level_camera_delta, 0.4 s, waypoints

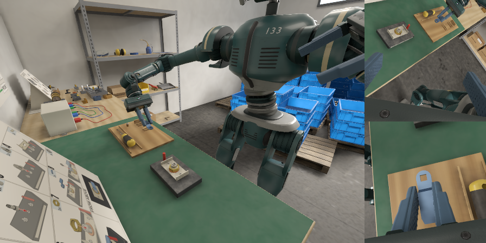R -162 294 643, 40 77 -49, -79 2 -61, 19. L 269 38 355, -74 55 38, 22 -34 91, 110. Base. Camera 388, -1 42 91, 100 3 0

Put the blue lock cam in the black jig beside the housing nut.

R568504368499499501481 L500500500 B500500500
